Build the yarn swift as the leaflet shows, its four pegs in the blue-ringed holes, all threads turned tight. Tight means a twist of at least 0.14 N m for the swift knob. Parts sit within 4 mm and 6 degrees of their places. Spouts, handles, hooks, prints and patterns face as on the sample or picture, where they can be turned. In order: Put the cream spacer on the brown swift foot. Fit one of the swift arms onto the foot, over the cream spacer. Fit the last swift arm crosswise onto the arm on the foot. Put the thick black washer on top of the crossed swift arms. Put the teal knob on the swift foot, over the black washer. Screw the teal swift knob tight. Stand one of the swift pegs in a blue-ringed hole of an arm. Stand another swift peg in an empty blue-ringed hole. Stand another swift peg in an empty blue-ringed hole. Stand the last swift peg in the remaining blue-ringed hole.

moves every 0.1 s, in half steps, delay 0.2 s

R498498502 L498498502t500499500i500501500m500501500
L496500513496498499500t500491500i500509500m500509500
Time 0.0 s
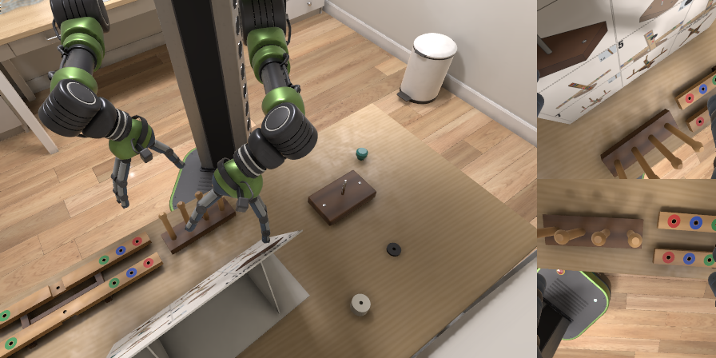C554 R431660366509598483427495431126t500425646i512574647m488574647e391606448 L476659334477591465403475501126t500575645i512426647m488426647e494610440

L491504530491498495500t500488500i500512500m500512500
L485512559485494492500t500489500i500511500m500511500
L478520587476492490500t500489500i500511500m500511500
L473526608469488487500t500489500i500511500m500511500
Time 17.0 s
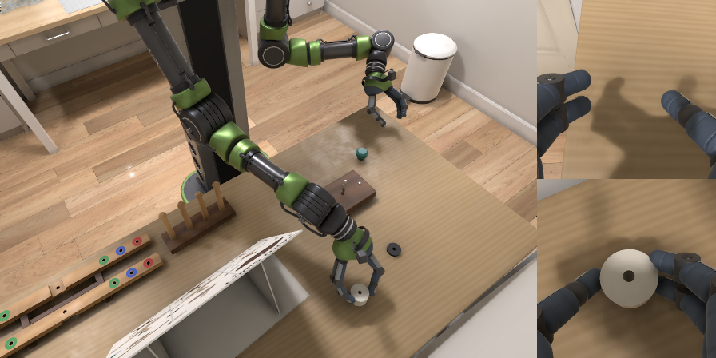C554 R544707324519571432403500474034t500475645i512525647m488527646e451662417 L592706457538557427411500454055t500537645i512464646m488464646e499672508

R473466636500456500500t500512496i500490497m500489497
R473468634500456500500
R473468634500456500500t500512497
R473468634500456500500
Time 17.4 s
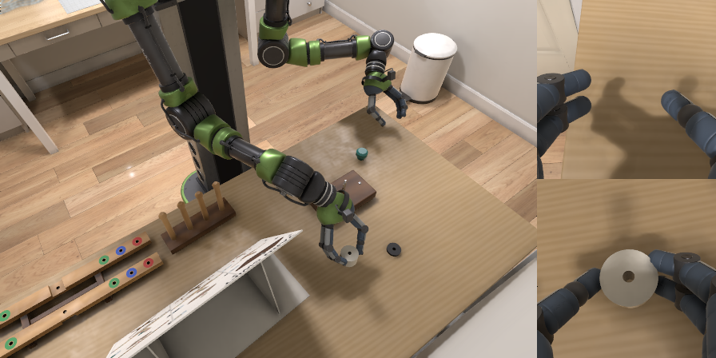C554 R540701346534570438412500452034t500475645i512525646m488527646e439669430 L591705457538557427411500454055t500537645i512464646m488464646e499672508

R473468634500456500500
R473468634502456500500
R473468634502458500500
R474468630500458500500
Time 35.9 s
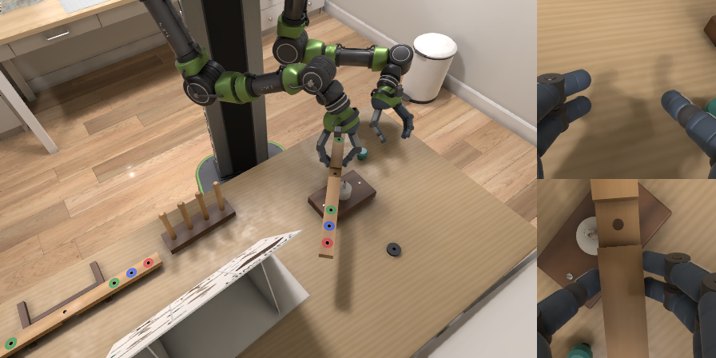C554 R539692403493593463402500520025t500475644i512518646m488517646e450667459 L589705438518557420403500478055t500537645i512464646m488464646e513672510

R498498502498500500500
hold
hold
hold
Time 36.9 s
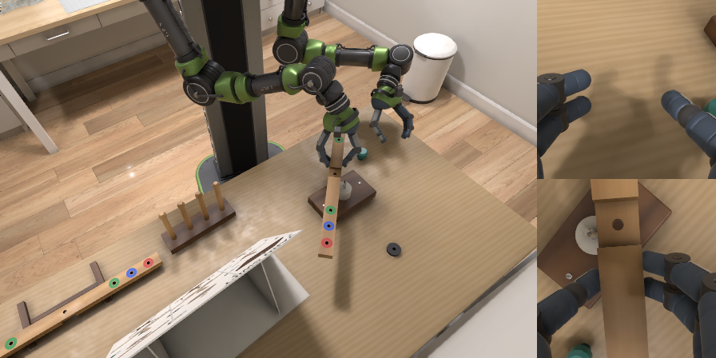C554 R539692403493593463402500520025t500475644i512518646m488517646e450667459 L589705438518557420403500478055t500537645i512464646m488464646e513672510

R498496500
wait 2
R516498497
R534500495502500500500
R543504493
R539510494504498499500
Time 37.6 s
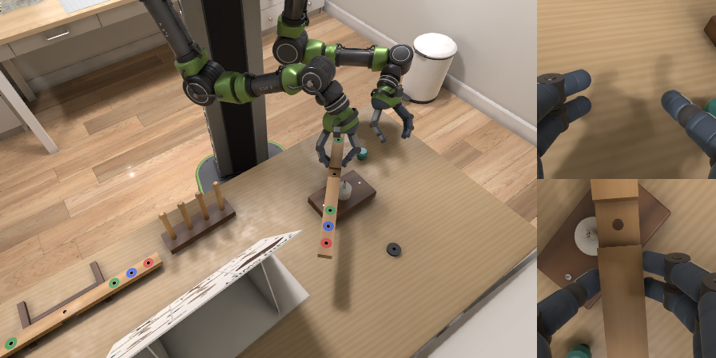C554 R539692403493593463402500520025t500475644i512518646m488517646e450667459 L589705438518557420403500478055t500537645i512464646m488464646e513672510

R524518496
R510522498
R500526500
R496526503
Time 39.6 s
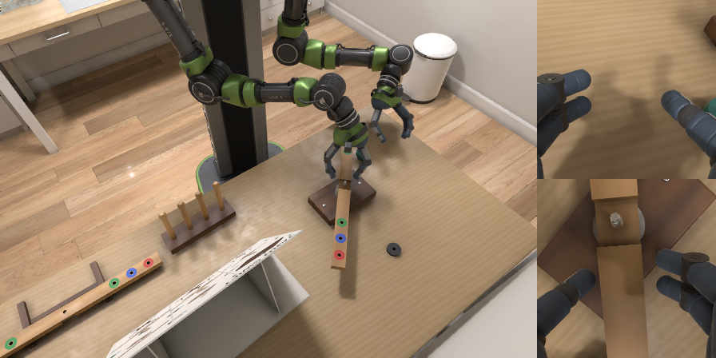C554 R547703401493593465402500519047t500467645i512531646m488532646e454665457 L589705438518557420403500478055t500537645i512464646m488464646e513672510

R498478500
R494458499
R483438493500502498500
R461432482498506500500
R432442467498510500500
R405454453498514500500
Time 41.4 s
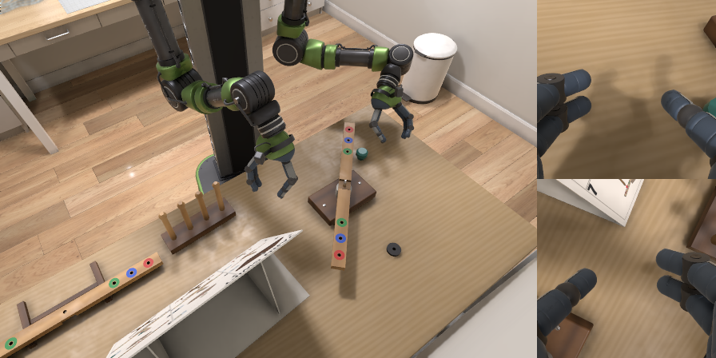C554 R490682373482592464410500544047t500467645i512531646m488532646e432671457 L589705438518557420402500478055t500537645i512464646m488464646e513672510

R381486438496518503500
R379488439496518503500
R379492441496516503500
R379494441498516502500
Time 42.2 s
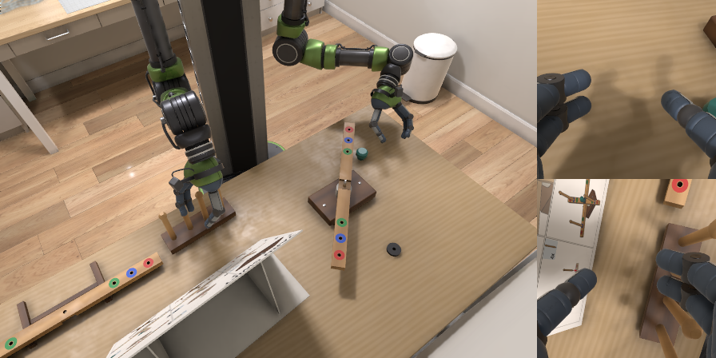C554 R449679352475591467421500561047t500467645i512531646m488532646e426671453 L589705438518557420402500478055t500537645i512464646m488464646e513672510

R381514440498516502500
R381520440498516502500
R383526440496516503500
R383532442496516503500
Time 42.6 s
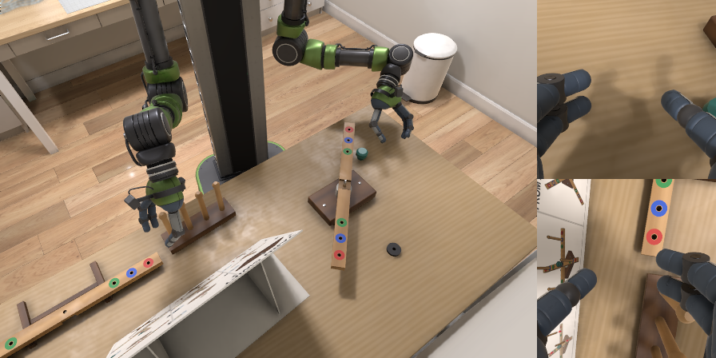C554 R428681342470590468427500568047t500467645i512531646m488532646e423670447 L589705438518557420402500478055t500537645i512464646m488464646e513672510

R385540444496516503500
R387544443498516502500
R392552445498516502500
R394558446498514502500
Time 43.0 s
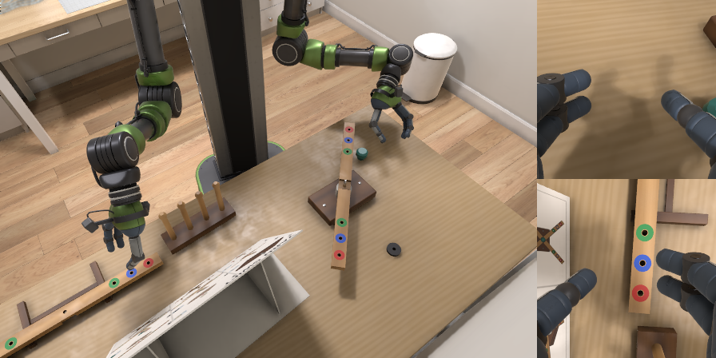C554 R409686332467589470434500575047t500467645i512531646m488532646e418668442 L589705438518557420402500478055t500537645i512464646m488464646e513672510

R401564451496514503500
R410564456496512503500
R430552467498510502500
R449538476498506502500
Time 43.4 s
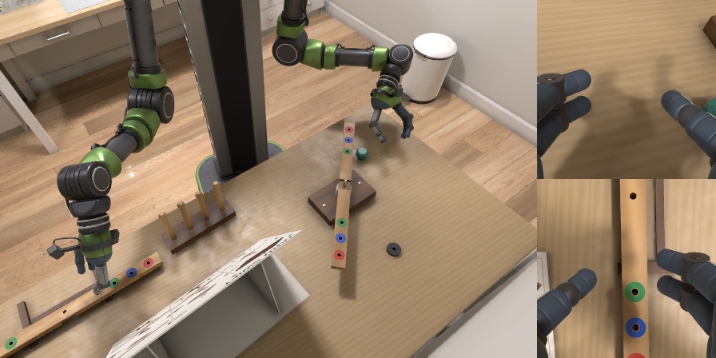C554 R391697323463589473441500580047t500467645i512531646m488532646e414665435 L589705438518557420402500478055t500537645i512464646m488464646e513672510

R472520488
R487508494498502500500
hold
hold
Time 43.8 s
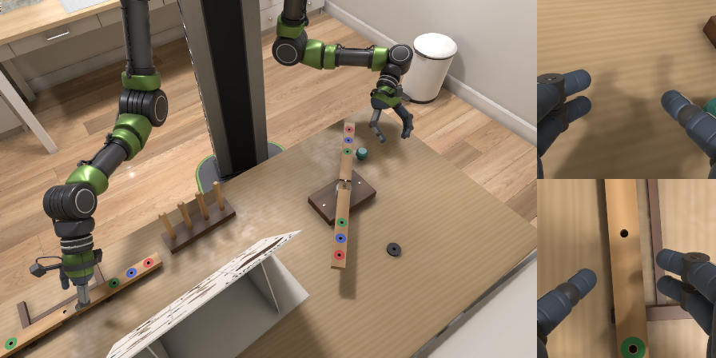C554 R382703319461588474444500583047t500467645i512531646m488532646e412664432 L589705438518557420403500478055t500537645i512464646m488464646e513672510

hold
hold
hold
R505498503
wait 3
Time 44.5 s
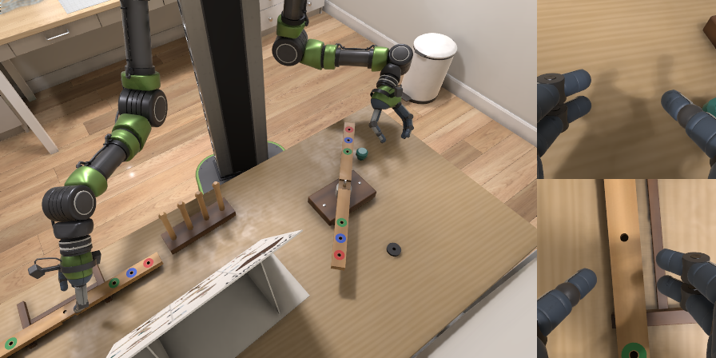C554 R382703319461588474444500583047t500467645i512531646m488532646e412664433 L589705438518557420403500478055t500537645i512464646m488464646e513672510

hold
R500516502
R500532502
R500546502
R500546502t500503500i500498500m500497500
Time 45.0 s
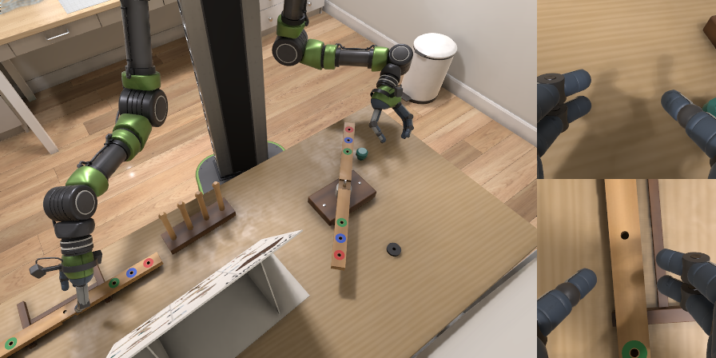C554 R383704319461588474444500583047t500467645i512531646m488532646e412664433 L589705438518557420403500478055t500537645i512464646m488464646e513672510

R500542502t500508498i500494499m500495499
R498534502t500502500i500498500m500498500
R498522502t500509498i500493499m500493499
Rt500498501i500501501m500500501
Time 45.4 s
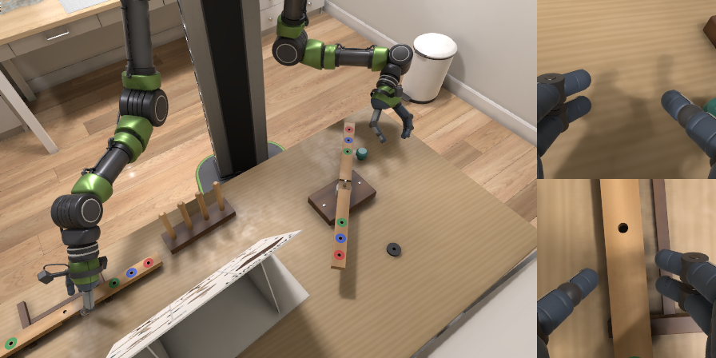C554 R383712319461588474444500583039t500472645i512528646m488529646e412664433 L589705438518557420403500478055t500537645i512464646m488464646e513672510

hold
Rt500498501i500497501m500498501
Rt500499500i500495500m500496500
Ri500494500m500495500
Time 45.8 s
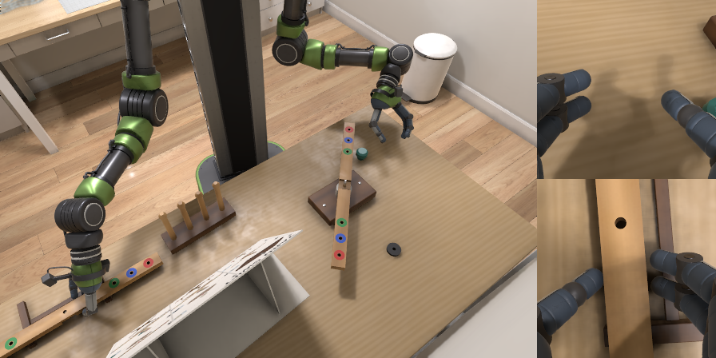C554 R382715319461588474444500583039t500472645i512528647m488527646e412664433 L589705438518557420403500478055t500537645i512464646m488464646e513672510

Ri500494500m500495500
Ri500494500m500495500
Ri500499499m500495500
Rm500495500
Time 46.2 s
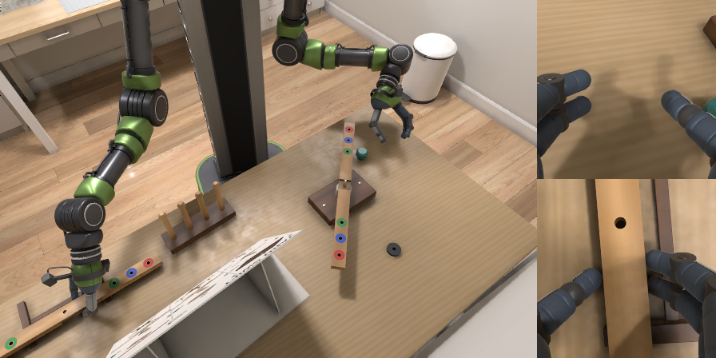C554 R382715319461588474444500583033t500471645i512521647m488522647e412664433 L589705438518557420403500478055t500537645i512464646m488464646e513672510

Ri500502500m500495500
Rt500506499i500494499m500496499
Rt500520494i500484495m500486494
Rt500531487i500476490m500478489
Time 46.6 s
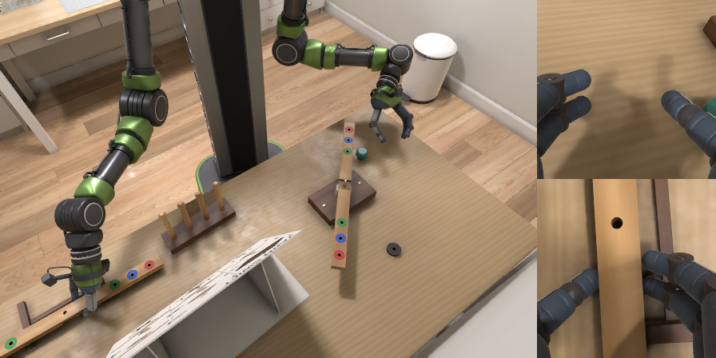C554 R382715319461588474444500583031t500471645i512521646m488518647e412664433 L589705438518557420403500478055t500537645i512464646m488464646e513672510

Rt500533485i500475489m500475488
Rt500532485i500474489m500474488
hold
hold
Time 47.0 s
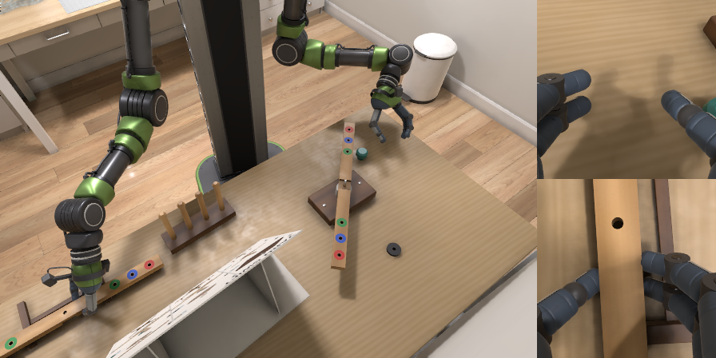C554 R382715319461588474444500583025t500475644i512518646m488517646e412664433 L589705438518557420403500478055t500537645i512464646m488464646e513672510

R500478502i500474488
R500456502
R500432502
R502420502
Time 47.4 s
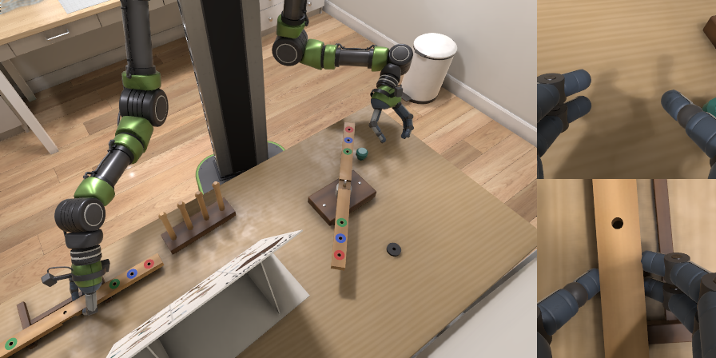C554 R382713319461588474444500583025t500475644i512518646m488517646e412664433 L589705438518557420403500478055t500537645i512464646m488464646e513672510

R513412504498500502500
R529408505497498505500
R560406506493496509500
R584406509492494513500
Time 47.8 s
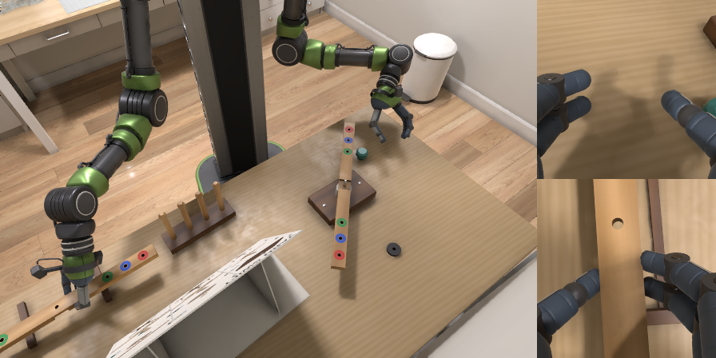C554 R383700319461588473444500583025t500475644i512518646m488517646e413664433 L589705438518557420403500478055t500537645i512464646m488464646e513672510

R604408514490490514500
R608408517488486514500
R609410521488484514500
R609410523490480514500
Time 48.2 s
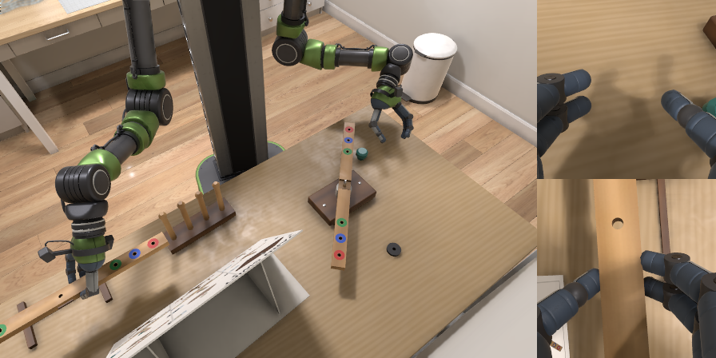C554 R397685320457584468440500580025t500475644i512518646m488517646e418665435 L589705438518557420403500478055t500537645i512464646m488464646e513672510

R610414527490476512500
R611418533489472510500
R612420539491466508500
R610422543491460508500
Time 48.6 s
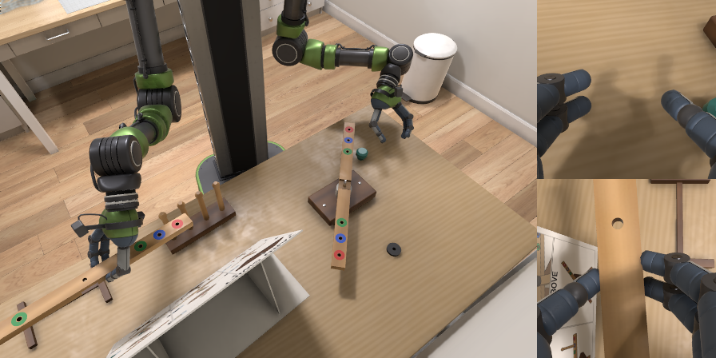C554 R416670323455578457431500572025t500475644i512518646m488517646e423666437 L589705438518557420403500478055t500537645i512464646m488464646e513672510

R609428547493456505500
R603436550493454505500
R597446551494452503500
R592454552494452501500
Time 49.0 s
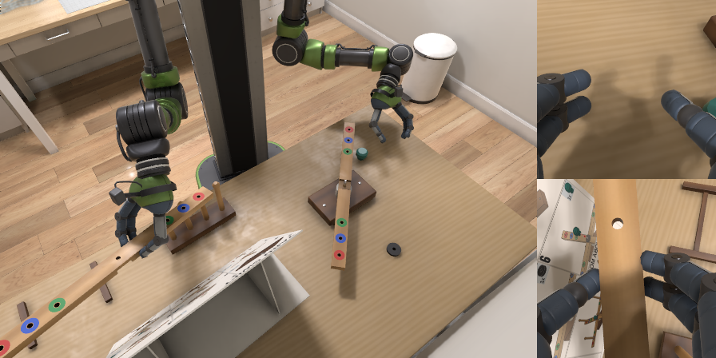C554 R435658330463574444416500555025t500475644i512518646m488517646e427667440 L589705438518557420403500478055t500537645i512464646m488464646e513672510

R588460553496450501500
R582466554498450500500
R580472554500450500500
R576478555500452500500
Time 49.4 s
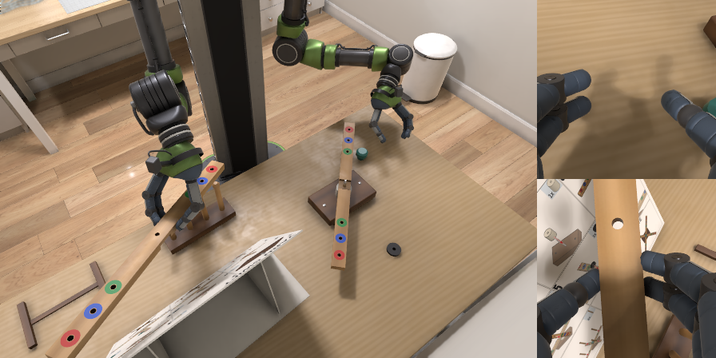C554 R451650338479572433404500529025t500475644i512518646m488517646e429668442 L589705438518557420403500478055t500537645i512464646m488464646e513672510

R576484555500452500500
R574490557502450500500
R572494557502450500500
R572498557502450500500t500531486i500473487
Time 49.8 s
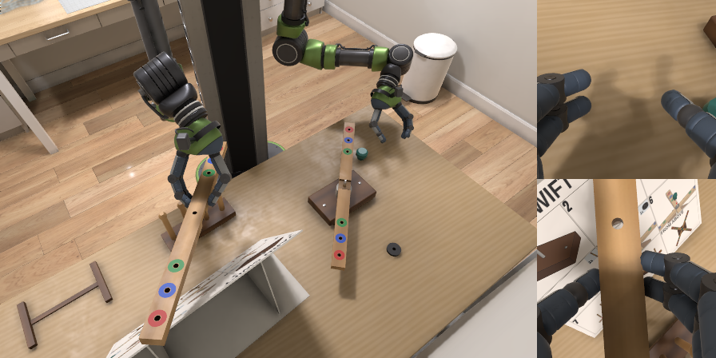C554 R465646347499572430400500502025t500475644i512518646m488517646e429668443 L589705438518557420403500478055t500537645i512464646m488464646e513672510

R572502555502452500500
R574508555504452499500
R574512555504452501500
R576516557504450501500
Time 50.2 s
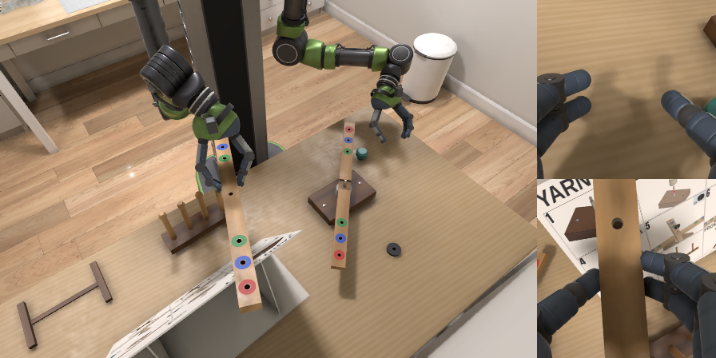C554 R478647356518573434404499473025t500475644i512518646m488517646e430668444 L589705438518557420403500478055t500537645i512464646m488464646e513672510

R574522555504450501500
R576530555507450503500
R575538553507452503500
R579544552507452505500
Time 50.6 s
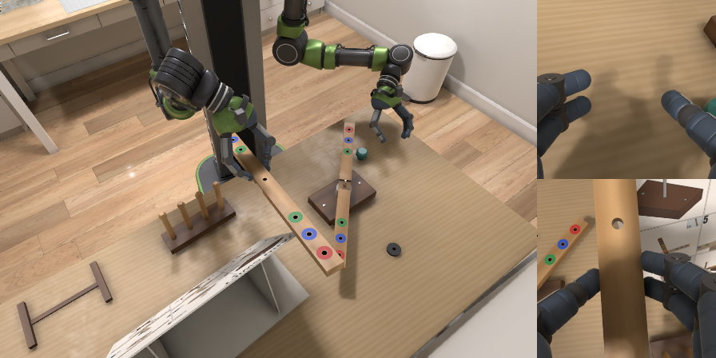C554 R492650365535575443415500447025t500475644i512518646m488517646e432668444 L589705438518557420403500478055t500537645i512464646m488464646e513672510

R579552552507452505500
R581558550505452505500
R581568548505452507500
R582576543505452507500
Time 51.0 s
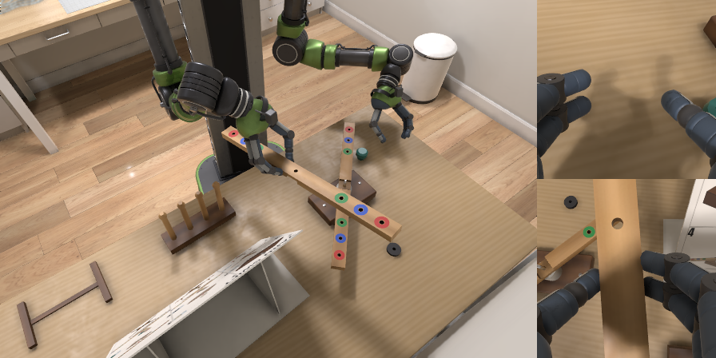C554 R506658374546578458433500425025t500475644i512518646m488517646e436667444 L589705438518557420403500478055t500537645i512464646m488464646e513672510

R581588539506452511500
R581598536506454511500
R576602528506458511500
R567602524506462511500
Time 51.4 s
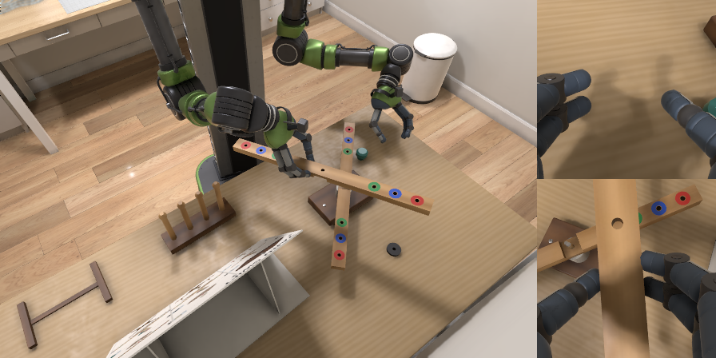C554 R520672381552582475457499410025t500475644i512518646m488517646e441666442 L589705438518557420403500478055t500537645i512464646m488464646e513672510

R551584516504470510500
R536562510501478508500
R519534507
R507514503
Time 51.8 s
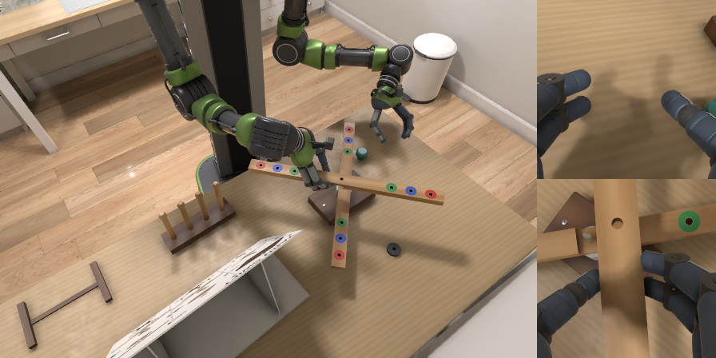C554 R531689384550586488477500403025t500475644i512518646m488517646e447663439 L589706438518557420403500478055t500537645i512464646m488464646e513672510

hold
hold
hold
hold
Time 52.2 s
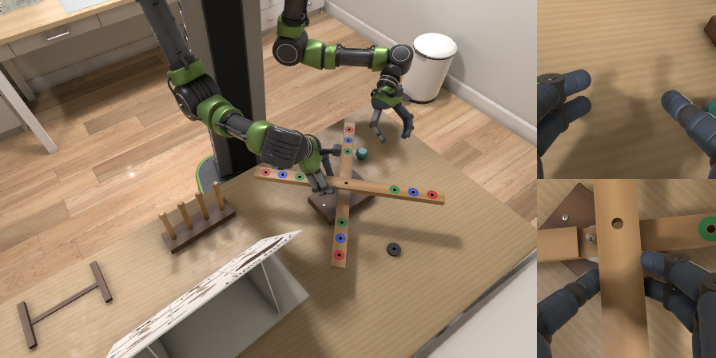C554 R533692385549587490480500402025t500475644i512518646m488517646e448662438 L589705438518557420403500478055t500537645i512464646m488464646e513672510

hold
hold
R496498501
hold
Rt500530487i500472486
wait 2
R501498516500498498500
R503498532
R507502541500496500500
R507508541
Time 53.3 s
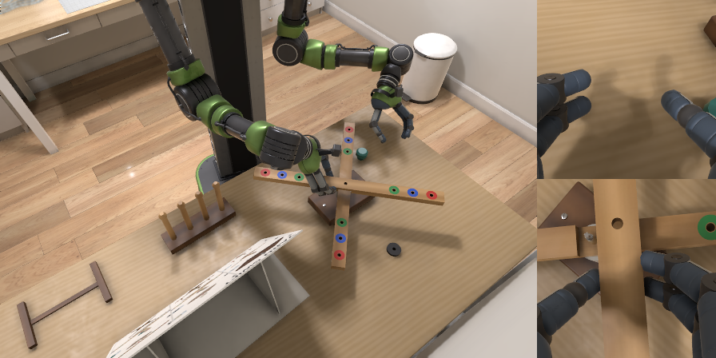C554 R533692386549586490480500402025t500475644i512518646m488517646e447663439 L589705438518557420403500478055t500537645i512464646m488464646e513672510

R505516530
R501524516
R499524506
R498524502
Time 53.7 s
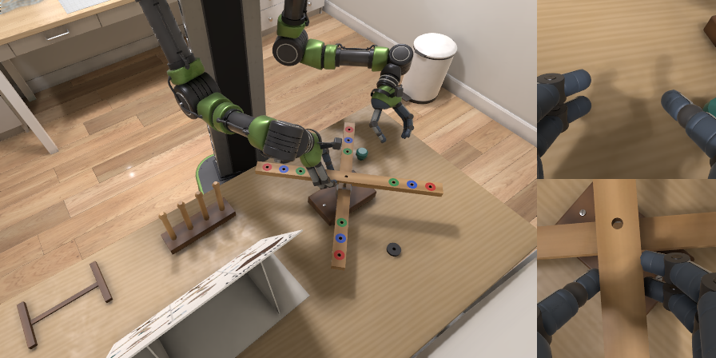C554 R534694392549587491482500402025t500475644i512518646m488517646e447664442 L589705438518557420403500478055t500537645i512464646m488464646e513672510

R498520502
R498520502
R498518502
R497516505
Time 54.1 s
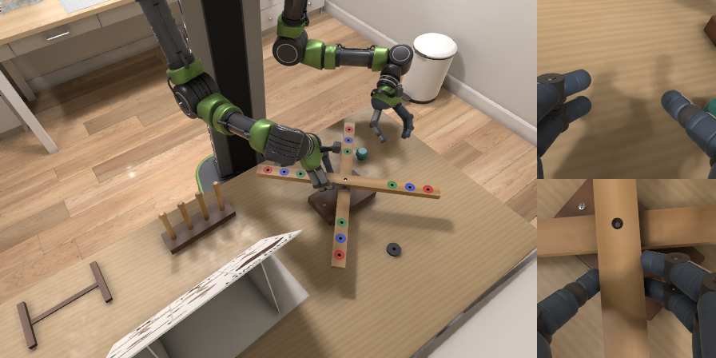C554 R534698392549587491482500402025t500475644i512518646m488517646e446664443 L589705438518557420403500478055t500537645i512464646m488464646e513672510

R496510503
R494506501
R496502499
R497502496
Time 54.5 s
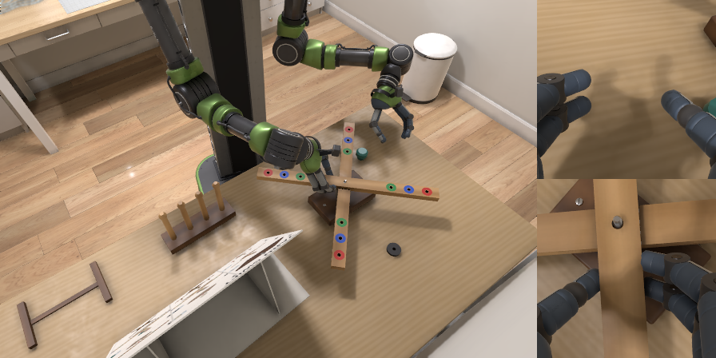C554 R534701392549587491482500402025t500475644i512517646m488517646e446665443 L589705438518557420403500478055t500537645i512464646m488464646e513672510

R500500498
R500500500
R500502502
R498504502
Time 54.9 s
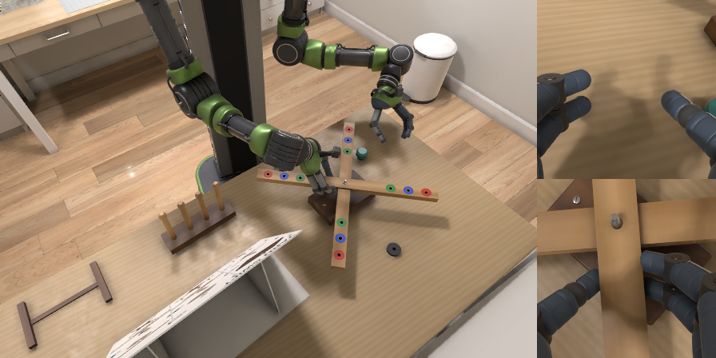C554 R534702392549587491482500402025t500475644i512517646m488517646e446665443 L589705438518557420403500478055t500537645i512464646m488464646e513672510

R496502503
hold
hold
R496500503
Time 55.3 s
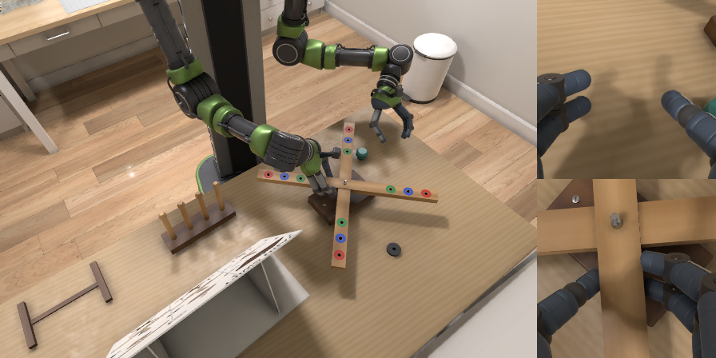C554 R535703392549587491482500402025t500475644i512517646m488517646e446665443 L589705438518557420403500478055t500537645i512464646m488464646e513672510

R498502502t500523491i500478490m500480491
Rt500508498i500492498m500493498
R498502500t500499500i500501500m500501500
Rt500498500i500502500m500502500
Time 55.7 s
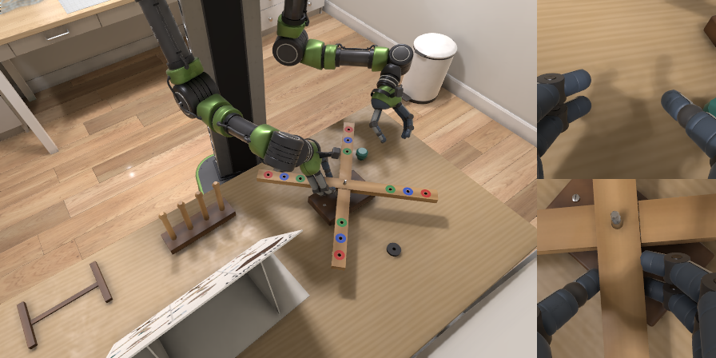C554 R534703392549587491482500402026t500474644i512518646m488517646e446665443 L589705438518557420403500478055t500537645i512464646m488464646e513672510

Rt500498500i500503500m500503500
Rt500497500i500504500m500504500
Rt500492500i500511500m500512500
Rt500493501
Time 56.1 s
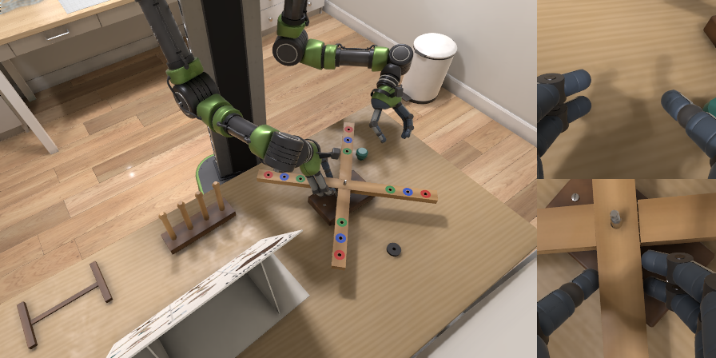C554 R534703392549587491482500402033t500471644i512521646m488521646e446665443 L589705438518557420403500478055t500537645i512464646m488464646e513672510

Rt500498501
Rt500502501
Ri500502500
R498498502i500501500
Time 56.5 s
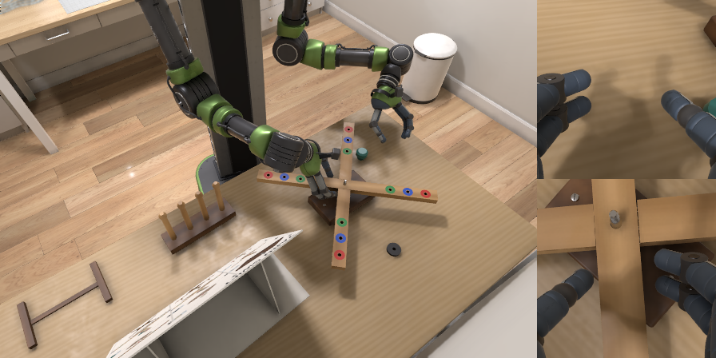C554 R534703392549587491482500402047t500467646i512531646m488531647e446665443 L589705438518557420403500478055t500537645i512464646m488464646e513672510

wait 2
Lt500502501i500498501m500498501
Lt500511503i500489503m500489503
Lt500523503i500476503m500476503
Lt500529501i500468500m500468500
Lt500525498i500476498m500476498
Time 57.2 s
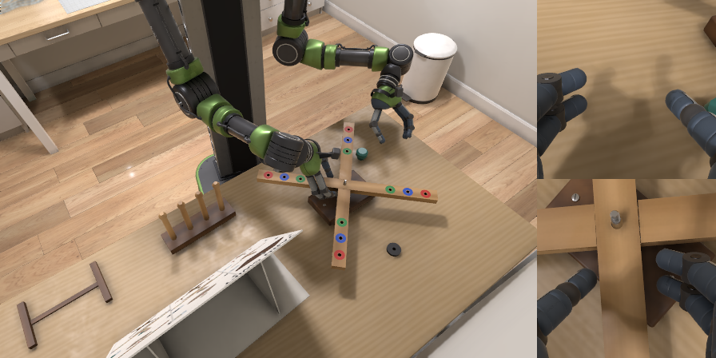C554 R534703392549587491482500402047t500467646i512531646m488532647e446665443 L589705438518557420403500478079t500548648i512453649m488453649e513672510

Lt500516497i500485497m500485497
hold
hold
hold
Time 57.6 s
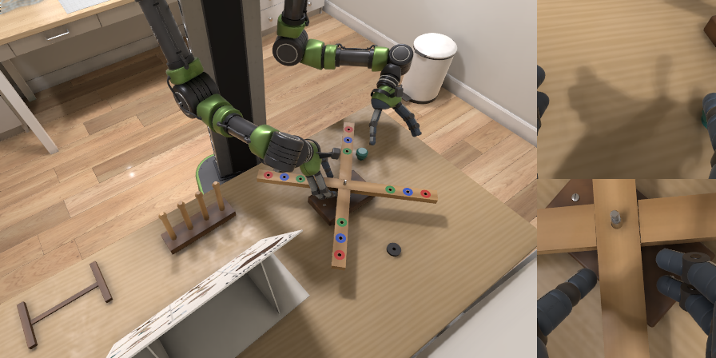C554 R534703392549587491482500402047t500467646i512531646m488532647e446665443 L589705438518557420403500478126t500574646i512427647m488427647e513672510

R498478500 L495496485504494501500t500493499i500508499m500508499
R496458499 L493494467511488502500t500489500i500511500m500511500
R486434488500502498500 L486490439519480505500t500490499i500511499m500511499
R471424474499506494500 L483484420524474508500t500490499i500511499m500511499
R451426449498512488500 L480472404526468510500t500489500i500511500m500511500
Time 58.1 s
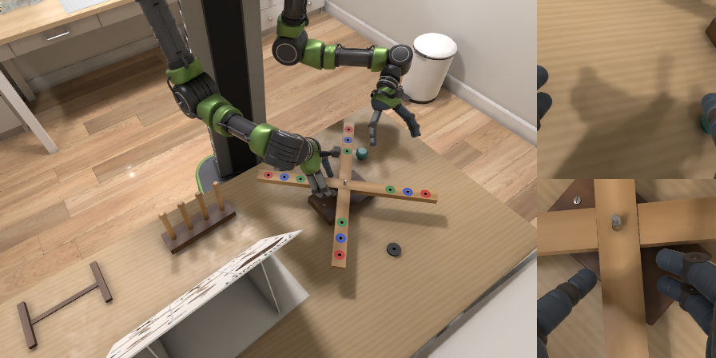C554 R534699392549587491482500402047t500467646i512531646m488531647e446664443 L589705434521560423403500474113t500566646i512436647m488436647e513672511

R432436428495516483500 L479460398528464512500t500488500i500512500m500512500
R417444416494518479500 L479448394529464514500t500488500i500513499m500513499
R413448411494520479500 L478440392527464516500t500489497i500512495m500512495
R412448409494520479500 L478434392525464516500t500488491i500513488m500513488
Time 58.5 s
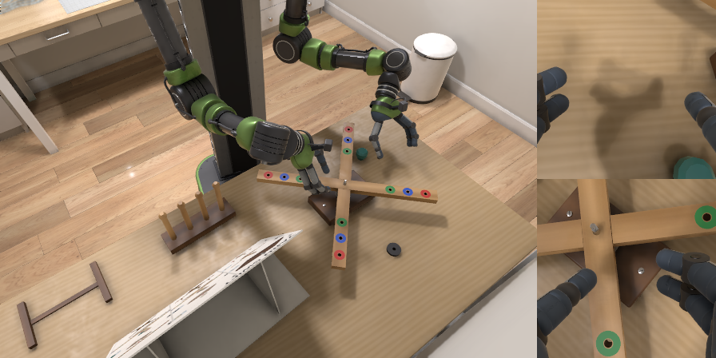C554 R526687383554583486475500403047t500467646i512531646m488532647e441665441 L586701419530573439410500456085t500552646i512450647m488450647e519672512

R414448409493520479500 L479434394523464519500t500487485i500512486m500512486
R414446409491520479500 L479434394524464520500t500489489i500507492m500507492
R415446411491520479500 L481438396524464522500t500493498i500503499m500503499
R415446411491522479500 L481446396522464525500t500499497i500501498m500501498
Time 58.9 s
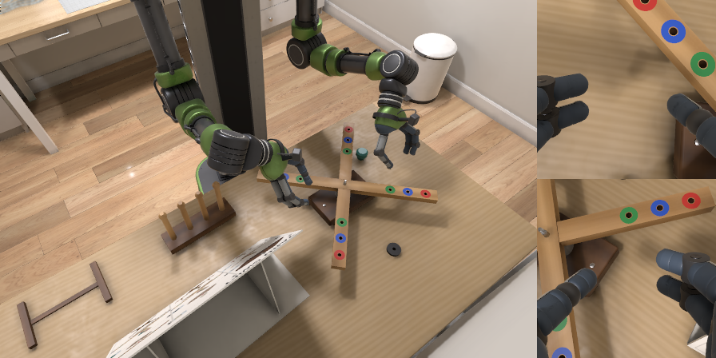C554 R512679367562575476464500407047t500467646i512531646m488532647e435665438 L583691401533584458421500439051t500536634i512468634m488468634e531672499

R415448411491522479500 L483456395522464525500t500496497i500503498m500503498
R417450414489520482500 L481470396520464525500t500486493i500510496m500510496
R422454419489518484500 L483486395518464525500t500500499i500500499m500500499
R437460435492514485500 L483512395517464528500t500504500
